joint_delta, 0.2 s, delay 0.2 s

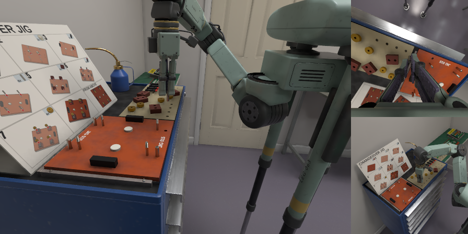R joints 59 120 -53 115 -46 106 -128, 530 74 106, 0 0 -100, -36 93 0, 7. Torso joints 575. Base. Camera 448 582 260, 9 -90 -43, -99 -11 3

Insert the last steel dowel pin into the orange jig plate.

R337497476469478505732493 B500500500
